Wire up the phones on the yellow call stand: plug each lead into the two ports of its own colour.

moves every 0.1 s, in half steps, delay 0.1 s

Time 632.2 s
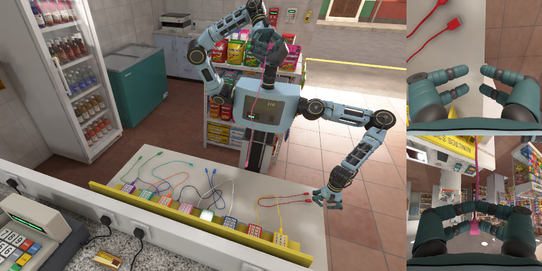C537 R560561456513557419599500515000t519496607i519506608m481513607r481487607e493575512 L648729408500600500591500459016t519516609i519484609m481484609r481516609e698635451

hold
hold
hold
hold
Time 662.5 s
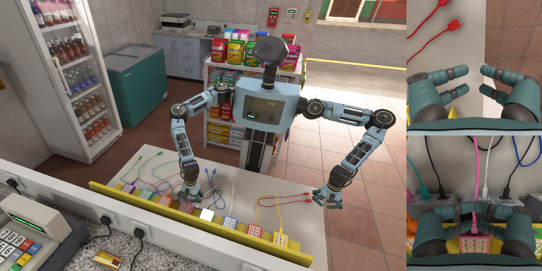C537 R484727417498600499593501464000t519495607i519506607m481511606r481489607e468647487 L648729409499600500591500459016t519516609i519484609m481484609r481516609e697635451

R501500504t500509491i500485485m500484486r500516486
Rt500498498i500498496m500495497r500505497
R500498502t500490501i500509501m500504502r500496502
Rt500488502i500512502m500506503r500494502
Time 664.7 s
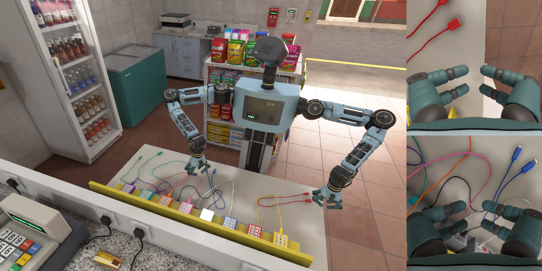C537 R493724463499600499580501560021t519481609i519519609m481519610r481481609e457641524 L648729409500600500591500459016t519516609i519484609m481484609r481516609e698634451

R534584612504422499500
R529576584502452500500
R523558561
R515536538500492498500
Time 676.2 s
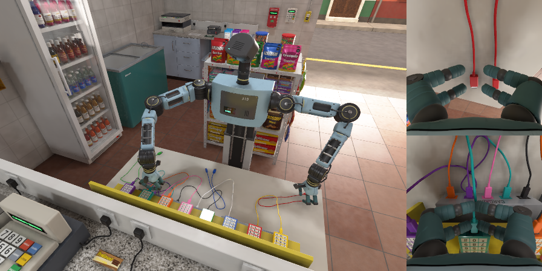C537 R434727437499600498594501465000t519496607i519506607m481511607r481489606e434646509 L639749432500600500499500600025t519521609i519479609m481480609r481520609e669634468

R500498502t500497499i500498497m500495497r500505497
Rt500489502i500509502m500504502r500496502
Rt500487502i500511502m500506502r500494502
Ri500511502m500506502r500495502
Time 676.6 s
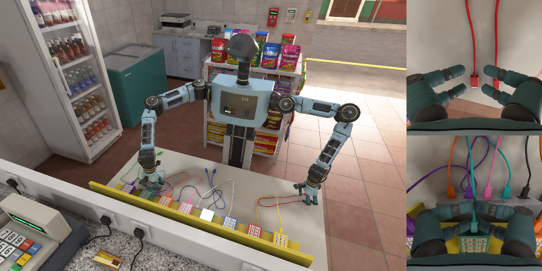C537 R434727436499600498594500465007t519487608i519511608m481514608r481486608e433646509 L639749431500600500499500600025t519521609i519479609m481480609r481520609e669634468

R500500502t500496501i500506501r500496502
Rm500501501r500499501
hold
hold
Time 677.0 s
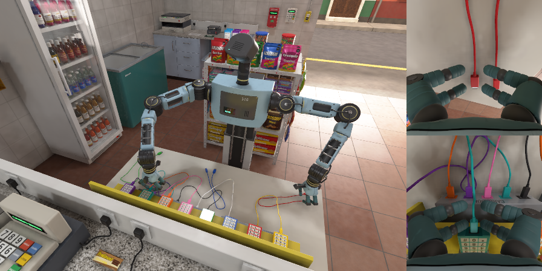C537 R434727436499600498594500465017t519483609i519517609m481517609r481483609e433646509 L639749431500600500499500600025t519521609i519479609m481480609r481520609e669634468

Ri500499500
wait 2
R504480511 L498508502500498500500
R509462529 L496520503500496500500
R524456565 L496530503500494500500
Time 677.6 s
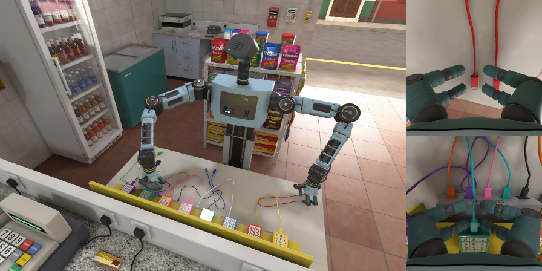C537 R434725438499600498594501465016t519483609i519516609m481517609r481483609e432645511 L638750431500600500498500600025t519521609i519479609m481480609r481520609e669635468

R537464601502500498500 L498534502498494500500
R551478635 L499530504
R558490654 L499524504
R564498665504500497500 L500514502
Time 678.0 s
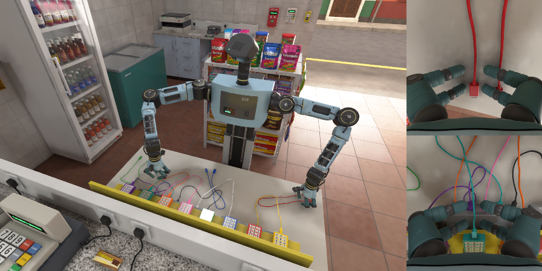C537 R441721456499600498594500465016t519483609i519516609m481517609r481483609e428642529 L638755432500600500496500600025t519521609i519479609m481480609r481520609e668639466

R564504665 Lt500495500i500505500m500505500r500495500
R562516653
R555528634504500497500 L500508500
R542540596 Lt500496501i500504501m500504501r500496501
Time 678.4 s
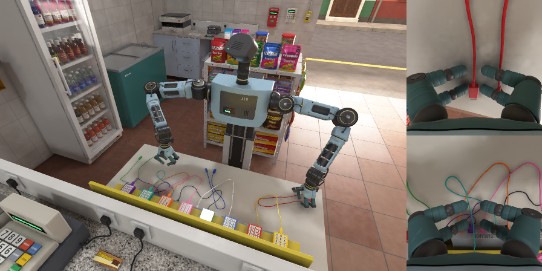C537 R451723481499600499594500465016t519483609i519516609m481517609r481483609e428640549 L638755432500600499495501600016t519516608i519483608m481484608r481516608e668639466

R525544559 Lt500496501i500504501m500504501r500496501
R513536526 Lt500496501i500504501m500499501r500501501
R506524509 Lt500496501i500505501
Lt500495500i500505500
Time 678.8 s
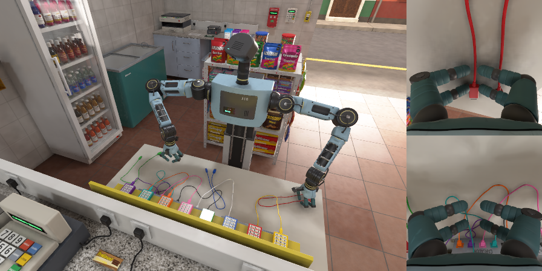C537 R454729488500600500594500465016t519483609i519516609m481517609r481483609e429640552 L638755432500600499495501600007t519511608i519488609m481485608r481515608e668639466

Li500504501
Lt500496501i500504501
Lt500496501i500504501
Lt500496501i500504501
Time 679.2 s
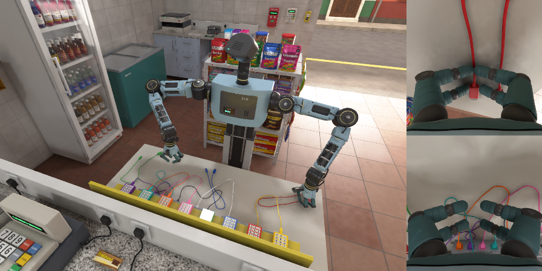C537 R454729488500600500594500465016t519483609i519516609m481517609r481483609e429641552 L638755431500600499495501600000t519506609i519492609m481484608r481516608e668639466

Lt500495501i500505501
Lt500499500i500501500m500501500
Lt500493494i500511492m500512493r500489493
R504498497 Lt500488488i500519481m500521483r500480483
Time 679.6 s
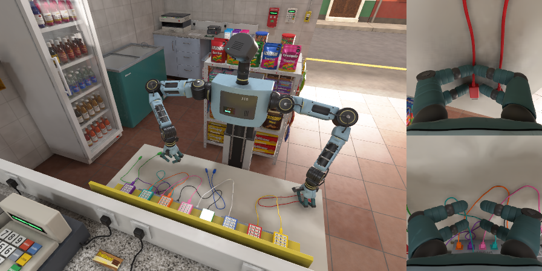C537 R454729488501600500594500465016t519483609i519516609m481517609r481483609e429641552 L638755432500600499495501600000t519505609i519492609m481485608r481515608e668639466

Lt500484483i500523473m500524476r500476476
Lt500485485i500522476m500522478r500477478
Lr500478479
R500500502
hold
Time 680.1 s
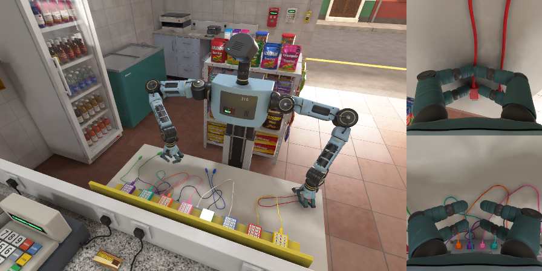C537 R454729488500600500594500465016t519483609i519516609m481517609r481483609e429641552 L638755431500600499495501600000t519504607i519494607m481487607r481513607e668639466

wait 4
L502476502
L504444501
L514402501500506498500
L523374504499512496500e514410552
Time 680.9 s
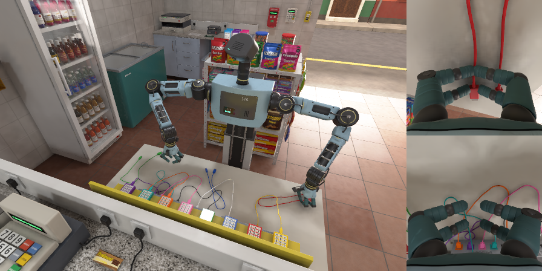C537 R454729488500600500594500465016t519483609i519516609m481517609r481483609e429641552 L638751431500600499496501600000t519504607i519494607m481487607r481513607e669634468

L533356504499522494500
L538350505501528492500
L543348504500532490500
L545350504500536488500
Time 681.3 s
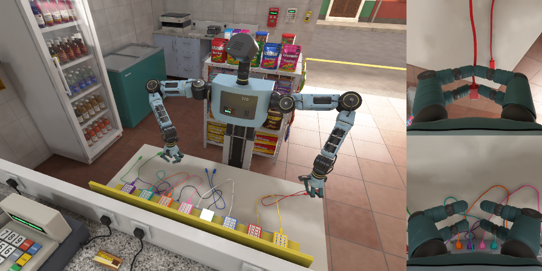C537 R454729488500600500594500465016t519483609i519516609m481517609r481483609e429641552 L644728431504600498507501600000t519504607i519494607m481487607r481513607e670617480

L545348500500538488500
L542348498499540486500e479432587
L535346494498542486500
L531346490495544485500
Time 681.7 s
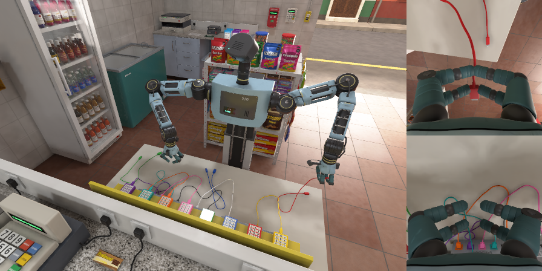C537 R454729488500600500594500465016t519483609i519516609m481517609r481483609e428641552 L651704431510599496528501596000t519504607i519494607m481487607r481513607e667605494

L524346487493548483500
L518346487492550481500e491502575
L509346484488552478500e510544567
L503346485486552478500e524574555
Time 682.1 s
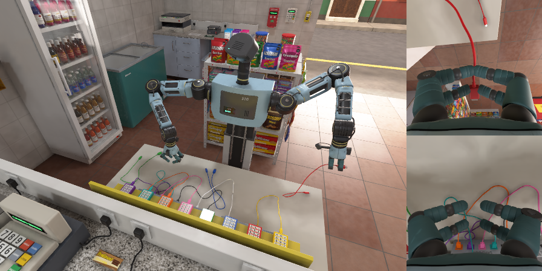C537 R454729488500600500594500465016t519483609i519516609m481517609r481483609e428641552 L655679428518598488552501585000t519504607i519494607m481487607r481513607e665603507

L496346489482554477500e525580538
L491346494480556477500e517562527
L482348499478558480500e509542525
L476348504476560480500e504530522
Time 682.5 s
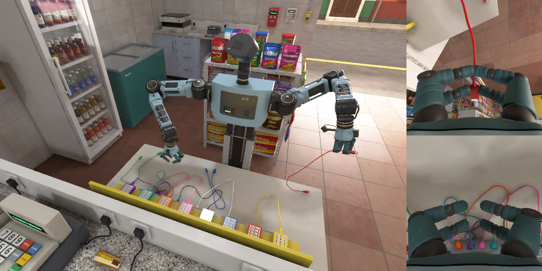C537 R454729488500600500594500465016t519483609i519516609m481517609r481483609e428640552 L654654426523593472576501565000t519504607i519494607m481487607r481513607e668614513

L473348509472562483500
L473348509471564485500
L472348505467568488500
L474348501466570490500
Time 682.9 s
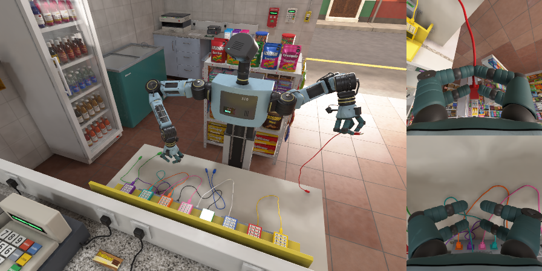C537 R454729488500600500594500465016t519483609i519516609m481517609r481483609e429641552 L650629426518585451593501536000t519504607i519494607m481487607r481513607e669618514

L475346494464572494500e512512467
L476346490463572499500e514506453
L475346488462574503500e513498437
L475350486460574505500e512496421
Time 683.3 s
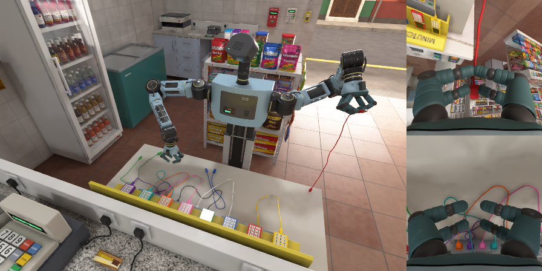C537 R454729488500600500594500465016t519483609i519516609m481517609r481483609e429641552 L645604425497574432600501497000t519504607i519494607m481487607r481513607e671619507

L477368486465568506500e507490426
L481394487471556507500
L488430492481538508500
L491458497489522504500
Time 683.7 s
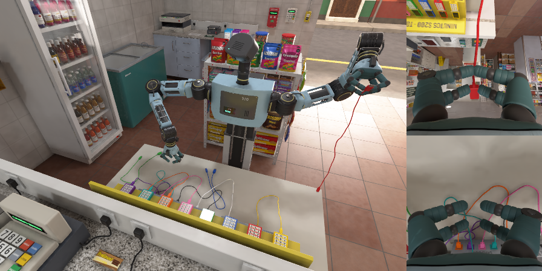C537 R454729488500600500594500465016t519483609i519516609m481517609r481483609e429641552 L641584422469561427592501462000t519504607i519494607m481487607r481513607e672617496

L496480501
L498490502496504501500
hold
L500498502
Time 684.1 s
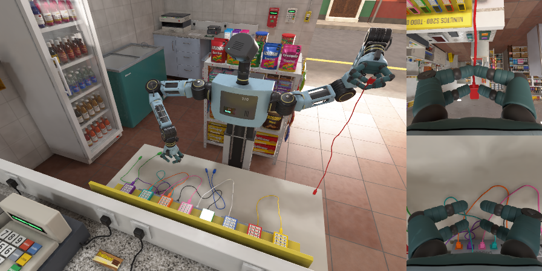C537 R454729488500600500594500465016t519483609i519516609m481517609r481483609e429641552 L640580422464558427590500456000t519504607i519494607m481487607r481513607e672616495

hold
hold
hold
hold
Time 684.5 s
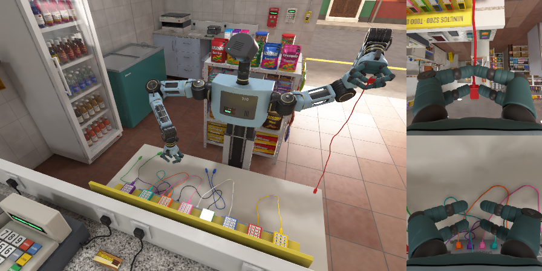C537 R454729488500600500594500465016t519483609i519516609m481517609r481483609e429641552 L640580422463557427590500456000t519504607i519494607m481487607r481513607e672617495

hold
hold
hold
hold
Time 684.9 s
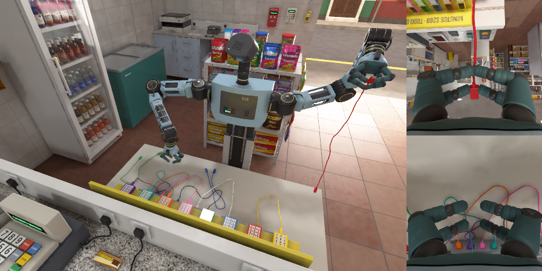C537 R454729488500600500594500465016t519483609i519516609m481517609r481483609e429641552 L640580422463557427590500456000t519504607i519494607m481487607r481513607e672617495

hold
hold
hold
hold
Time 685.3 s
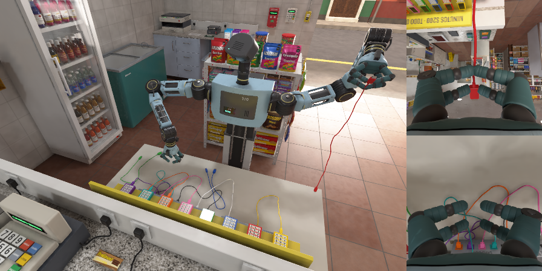C537 R454729488500600500594500465016t519483609i519516609m481517609r481483609e429641552 L640580422463557427590500456000t519504607i519494607m481487607r481513607e672617495

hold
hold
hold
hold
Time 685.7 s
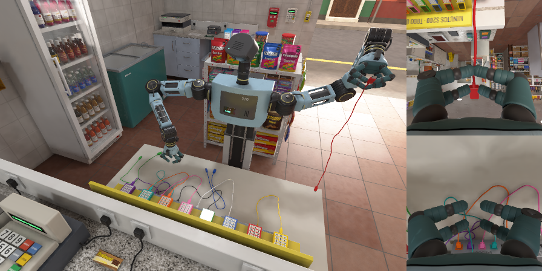C537 R454729488500600500594500465016t519483609i519516609m481517609r481483609e429641552 L640580422463557427590500456000t519504607i519494607m481487607r481513607e672617495

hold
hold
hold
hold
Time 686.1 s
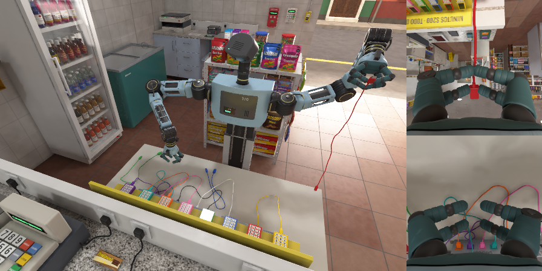C537 R454729488500600500594500465016t519483609i519516609m481517609r481483609e429641552 L640580422463557427590500456000t519504607i519494607m481487607r481513607e672617495

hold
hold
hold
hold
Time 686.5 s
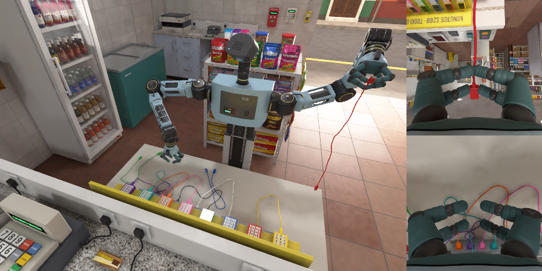C537 R454729488500600500594500465016t519483609i519516609m481517609r481483609e429641552 L640580422463557427590500456000t519504607i519494607m481487607r481513607e672617495

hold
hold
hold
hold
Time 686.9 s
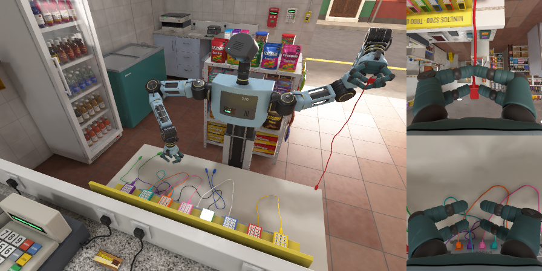C537 R454729488500600500594500465016t519483609i519516609m481517609r481483609e429641552 L640580422463557427590500456000t519504607i519494607m481487607r481513607e672617495

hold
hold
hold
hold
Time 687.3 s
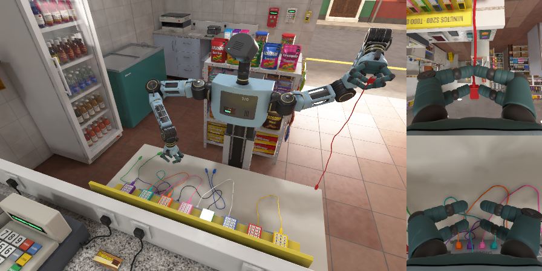C537 R454729488500600500594500465016t519483609i519516609m481517609r481483609e429641552 L640580422463557427590500456000t519504607i519494607m481487607r481513607e672617495

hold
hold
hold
L498526502504510499500
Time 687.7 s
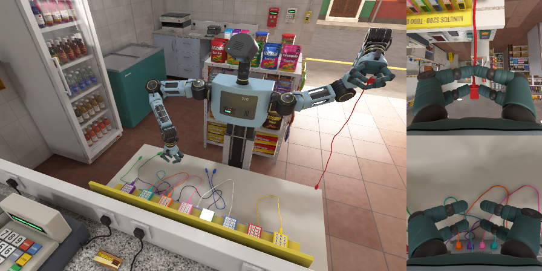C537 R454729488500600500594500465016t519483609i519516609m481517609r481483609e429641552 L640580422463557427590500456000t519504607i519494607m481487607r481513607e672617495

L496556503508522497500e510542486
L490602500511540494500e514568487
L481636497514554489500e512572510
L463668497518558485500e508564533
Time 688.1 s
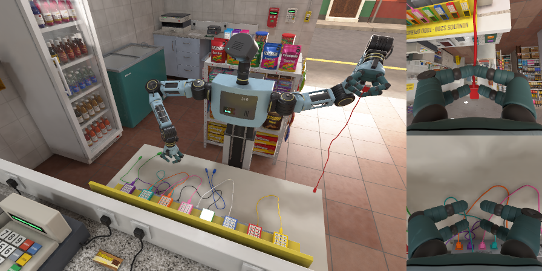C537 R454729488500600500594500465016t519483609i519516609m481517609r481483609e429641552 L638593422453561437580500441000t519504607i519494607m481487607r481513607e674626494

L444688496521554480500
L421694492524536477500
L402690485524516475500
L383678472526500473500
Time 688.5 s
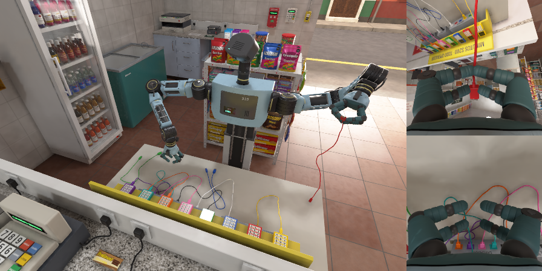C537 R454729488500600500594500465016t519483609i519516609m481517609r481483609e429641552 L627624420448573456564500423000t519504607i519494607m481487607r481513607e674632500

L371666460526492473500
L361656452526488473500
L356650447524486473500
L351650454524486475500
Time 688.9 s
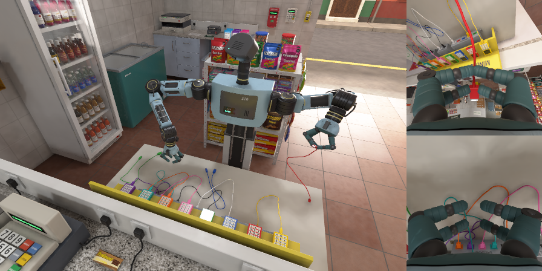C537 R454729488500600500594500465016t519483609i519516609m481517609r481483609e428641552 L606651413462586466568501427000t519504607i519494607m481487607r481513607e673628487

L352652468524486475500
L354658492524482477500
L360664513524480477500
L370672532524474477500e391590357
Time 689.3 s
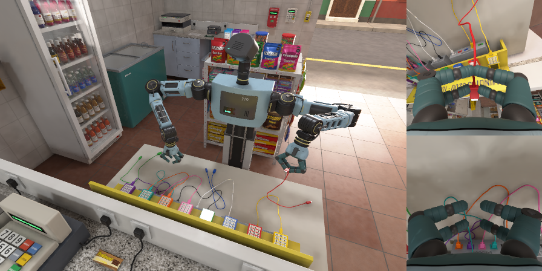C537 R454729488500600500594500465016t519483609i519516609m481517609r481483609e429641552 L583677410477595477574501433000t519504607i519494607m481487607r481513607e663637457

L379678540526470477500
L389684536529466479500
L393688527529466481500
L398692510529466482500
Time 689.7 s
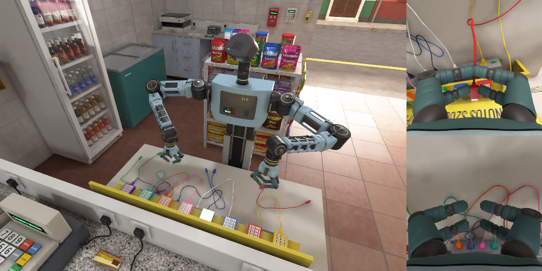C537 R454729488500600500594500465016t519483609i519516609m481517609r481483609e429641552 L565706415492599490584501446000t519504607i519494607m481487607r481513607e643652439

L402692495526470485500
L415682481518478489500
L430662470509486494500
L452626468
